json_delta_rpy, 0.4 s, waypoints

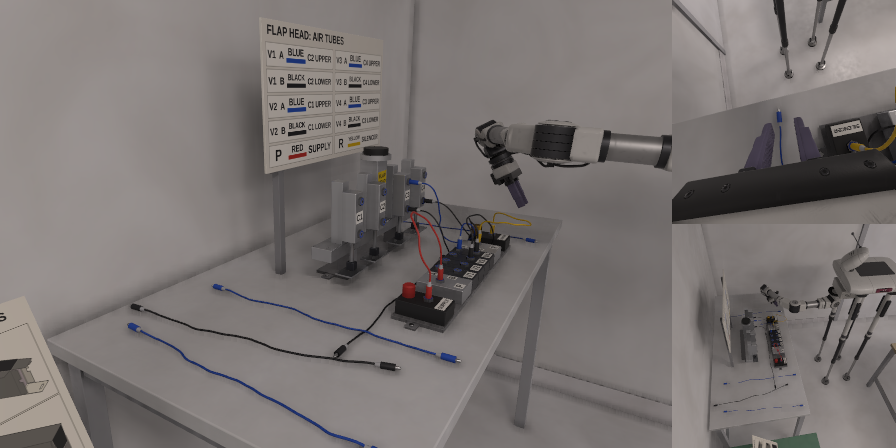R 697 -236 974, -51 1 -86, 3 100 0, 29. Base. Camera 469 1195 1300, 50 -82 -28, -85 -52 1

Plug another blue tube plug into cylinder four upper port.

{"arm": {"position": {"x": -9.7, "y": -18.6, "z": -68.2}, "rotation": {"roll": -0.1, "pitch": 4.0, "yaw": 0.1}}}
